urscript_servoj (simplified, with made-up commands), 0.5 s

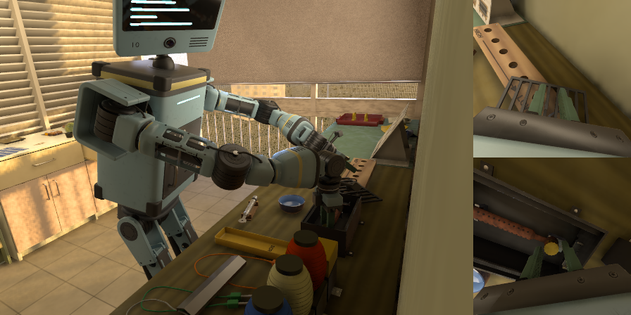R joints 78 -2 -69 42 -122 85 17, 576 -31 72, 0 0 -100, 40 -92 0, 38. L joints 81 38 -87 81 -159 68 90, 657 325 134, 68 38 -63, 48 -88 0, 26. Torso joints 493. Base. Camera 591 -940 609, -30 90 -32, 95 30 -6
right: servoj([1.3649, -0.0361, -1.2114, 0.7344, -2.1338, 1.4761, 0.3012])
right: rq_move(168)
left: servoj([1.4084, 0.6627, -1.5263, 1.4080, -2.7734, 1.1930, 1.5789])
left: rq_move(196)
set_torso([0.493])
set_base([0.000, 0.000, 0.0000])

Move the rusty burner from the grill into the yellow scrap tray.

right: servoj([1.3375, -0.0530, -1.1190, 0.7234, -2.2182, 1.5086, 1.3772])
left: servoj([1.4090, 0.6626, -1.5260, 1.4088, -2.7737, 1.1943, 1.5790])
